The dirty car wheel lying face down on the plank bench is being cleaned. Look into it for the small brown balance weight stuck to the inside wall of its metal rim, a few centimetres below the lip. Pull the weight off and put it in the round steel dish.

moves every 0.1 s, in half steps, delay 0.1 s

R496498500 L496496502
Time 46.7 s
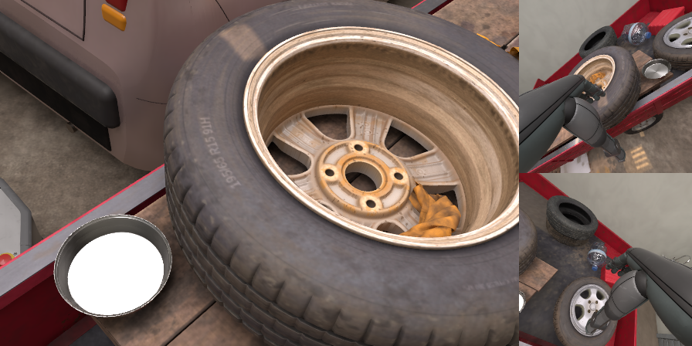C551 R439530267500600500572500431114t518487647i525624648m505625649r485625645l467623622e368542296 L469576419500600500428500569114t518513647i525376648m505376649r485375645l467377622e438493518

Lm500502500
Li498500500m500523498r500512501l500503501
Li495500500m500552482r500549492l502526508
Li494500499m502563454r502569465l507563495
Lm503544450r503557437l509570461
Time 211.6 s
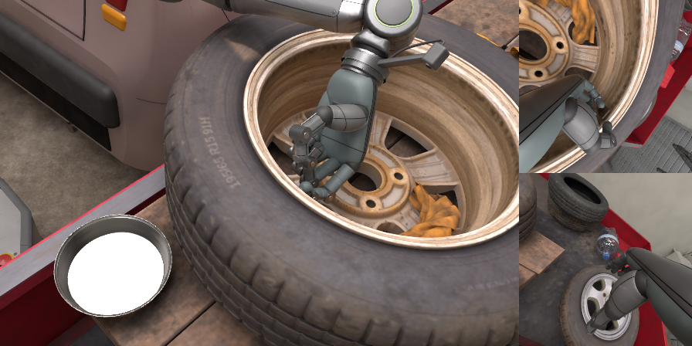C551 R439594267500600500572500431114t518487647i525624648m505625649r485625645l467623622e368606296 L524614342426507433470408524019t520470628i520418629m508448588r489453578l475453571e474585414

L491526500502502499500
L490520498502504499500
L490510498502504499500
hold
hold
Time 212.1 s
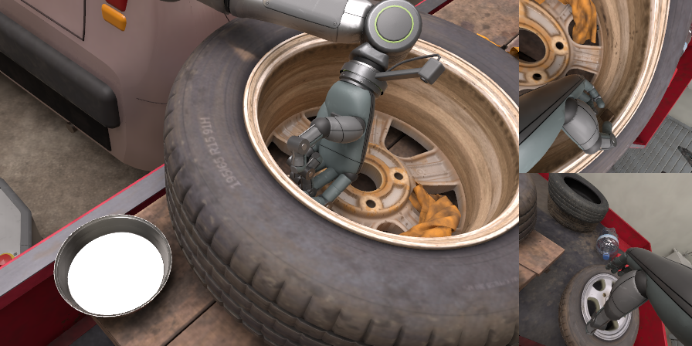C551 R439594267500600500572500431114t518487647i525624648m505625649r485625645l467623622e368606296 L525619342425507435470408524019t520470628i520418629m508448588r489453578l475453571e474582410

hold
hold
hold
hold
L486494504
hold
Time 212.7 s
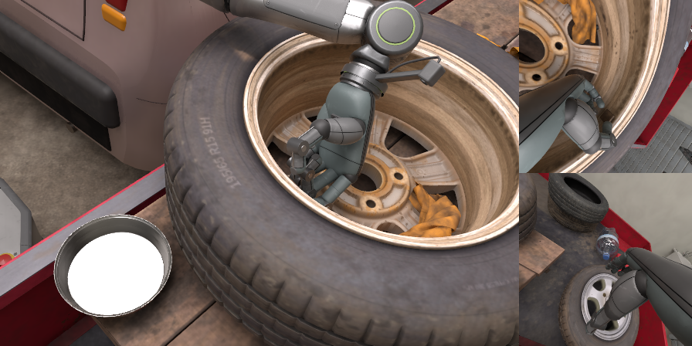C551 R439594267500600500572500431114t518487647i525624648m505625649r485625645l467623622e368606296 L525619341424508435470408524019t520470628i520418629m508448588r489453578l475453571e474581409

hold
L490496502
hold
hold
L481498491502502499500
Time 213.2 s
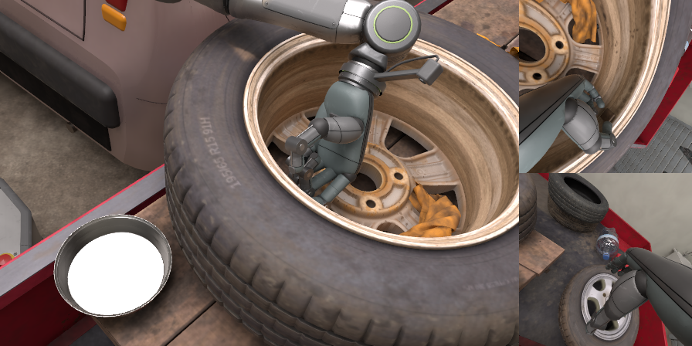C551 R439594267500600500572500431114t518487647i525624648m505625649r485625645l467623622e368606296 L524619342424508435470408523019t520470628i520418629m508448588r489453578l475453571e474583411

L472498487501506497500
L472498487
L481498493
hold
Li500500502
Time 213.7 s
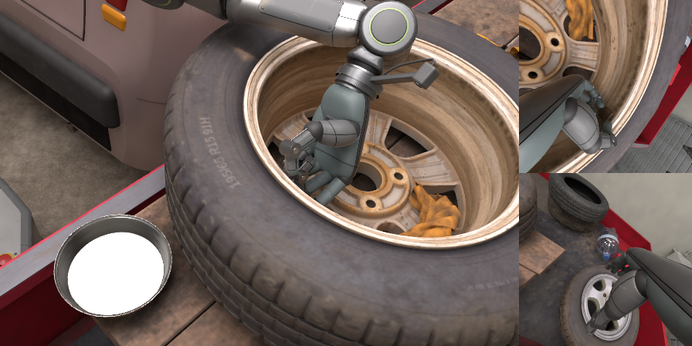C551 R439594267500600500572500431114t518487647i525624648m505625649r485625645l467623622e368606296 L522619341423509437469408524018t520470627i520419628m508448588r489453578l475453571e473586412

R495498498 L485496496t500501501
Li500499502
Li499499502
hold
L486496493t500497501i500502502
L485496491t500496501i500504501
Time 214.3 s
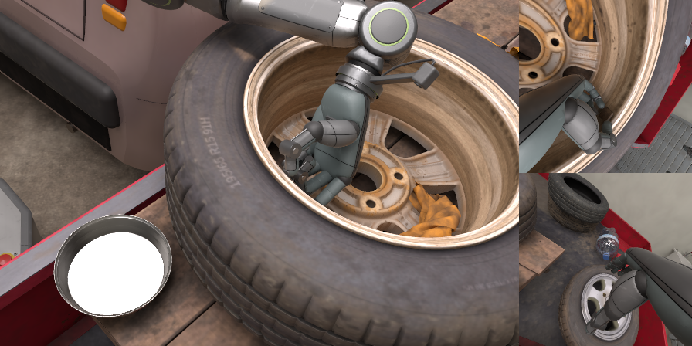C551 R439594267500600500572500431114t518487647i525624648m505625649r485625645l467623622e368606296 L522619341423509437469408523018t520470628i520420629m508448588r489453578l475453571e473586412

hold
Lt500497500i500504501
Li500499501
Lt501497501
L485496491t501495498i501506498m500500499r500499499l500500499
Lt501488495i502513495m500500496r500500497l500500497
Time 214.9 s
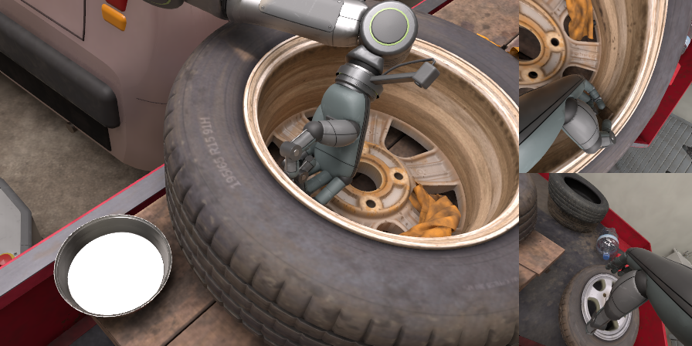C551 R439594267500600500572500431114t518487647i525624648m505625649r485625645l467623622e368606296 L522619341423509437469408524013t520466627i521422629m508448588r489452578l475453571e473586412

Lt502482493i503519492r500500496
Lt502482493m500500496l501499497
L485494491500500500500i503517493m500500496r500500497l501499497
L485494491t501486495i502514495m500500496r500500497l501499497
Lt501490496i502511496m500500496r500500497l500500497
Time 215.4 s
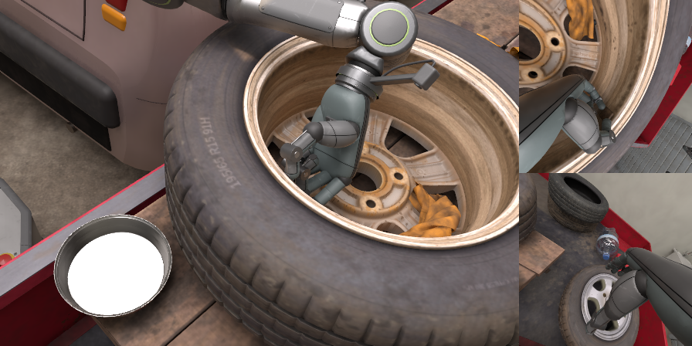C551 R439594267500600500572500431114t518487647i525624648m505625649r485625645l467623622e368606296 L522619341423509436470407523011t520465627i521424629m508448581r489452573l475452565e473586412

Lt501493497i502509497m500499497r499499498l500499498
Lt500496499i501506499m500499499r499498499l500500499
Lt500499500i500503500m500500502r499499501l500500501
Lm500501504r500500502l500501502
hold
Lm500500503r500500502l501501502
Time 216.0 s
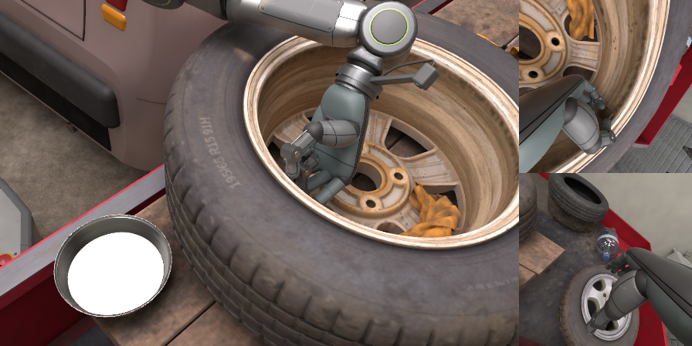C551 R439594267500600500572500431114t518487647i525624648m505625649r485625645l467623622e368606296 L522619341423509436470407523011t520465627i521424628m508448581r488452572l474452565e473586412

hold
hold
L493494499
L497494503
L498494505
hold
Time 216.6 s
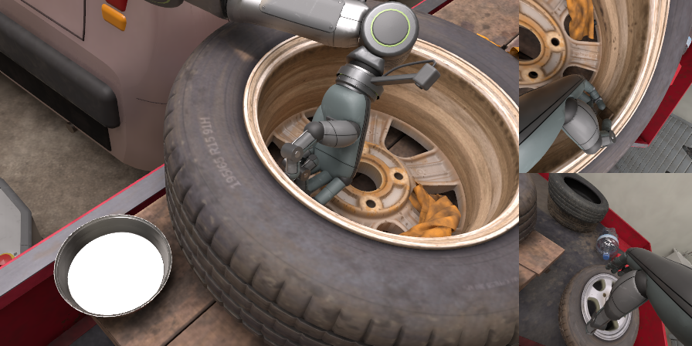C551 R439594267500600500572500431114t518487647i525624648m505625649r485625645l467623622e368606296 L522619341423509437470407523011t520465628i521424629m508448584r488452574l475453567e474584410

R498498501 L495494503
L495494503
R499498503 L495494504t501497498r500500501l500500501
Lt501497498
R496498500 L493494503
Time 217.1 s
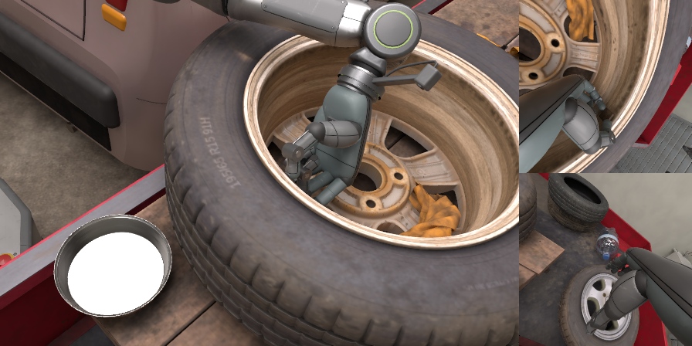C551 R439594267500600500572500431114t518487647i525624648m505625649r485625645l467623622e368606296 L523620341423509437470408523012t520466629i521424629m508448584r488452574l475453567e474581409

hold
L494494505
L497494508500498500500
R497498499 L498494510498496501500
hold
L496494511t502494497i501504499
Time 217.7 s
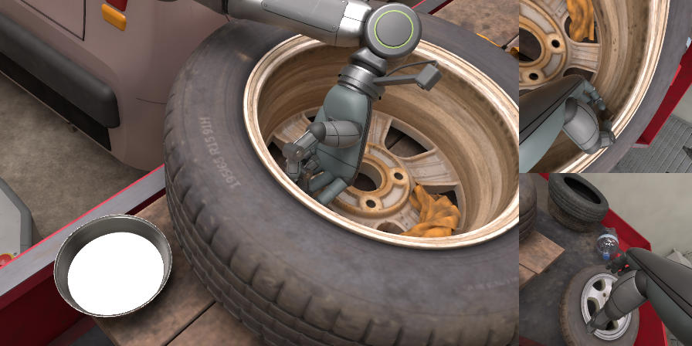C551 R439594266500600500572500431114t518487647i525624648m505625649r485625645l467623622e368606296 L523620341424509436470408523013t520467630i521424629m508448584r488452575l474453568e474582410

hold
L496494511500500500500
hold
L495492509t501493496
hold
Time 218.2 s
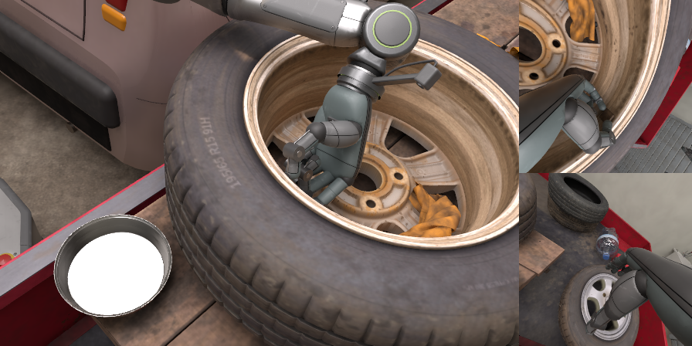C551 R439594266500600500572500431114t518487647i525624648m505625649r485625645l467623622e368606296 L523620341424509436470408523013t520467630i521425630m508448584r488452575l474453568e474582410

hold
L497492512500498500500
L500494513
L500494513498498501500t502491495i501505498r500500499l501500499
hold
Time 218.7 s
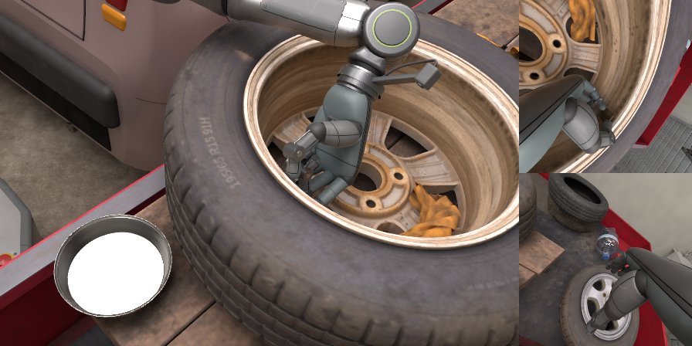C551 R439594266500600500572500431114t518487647i525624648m505625649r485625645l467623622e368606296 L523620341424509436470408523013t519467631i521425630m508448584r488452575l474453568e474583410

Lm500500499
Lt502490494
Lr500499499
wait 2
L499492516500498500500
L499492518
L499494518498496501500t502491495i501506497
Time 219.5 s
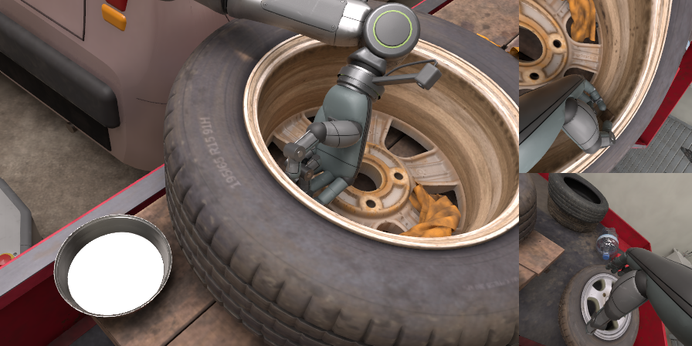C551 R439594266500600500572500431114t518487647i525624648m505625649r485625645l467623622e368605296 L523620341425509435470407523013t519467631i521425630m508448583r488451573l475453567e474583410

L499494518498498501500
hold
hold
hold
L493492508498498501500
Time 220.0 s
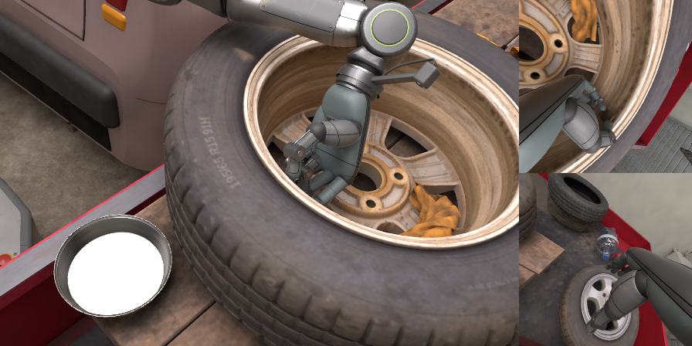C551 R439594266500600500572500431114t518487647i525624648m505625649r485625645l467623622e368605296 L524620341425508434470408523013t520467631i521426630m508448583r488451573l475453567e474584411

L485490500496498502500
L477490493495498504500
L473490490
R493498499 L475492489i501509497m500500499l500500499
R492498497 L477492489
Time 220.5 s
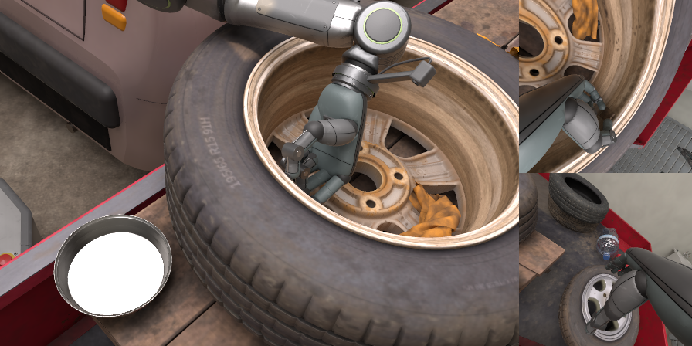C551 R440594267500600500572500431114t518487647i525624648m505625649r485625645l467623622e368606296 L522619341426506433471407524011t522465628i521424630m508448583r488451573l475453567e473591416

R492498497 Lt498495499i501508498
L482494489498502501500t498497499i501506498
Lm500500501r500500501l500500501
hold
R495498498
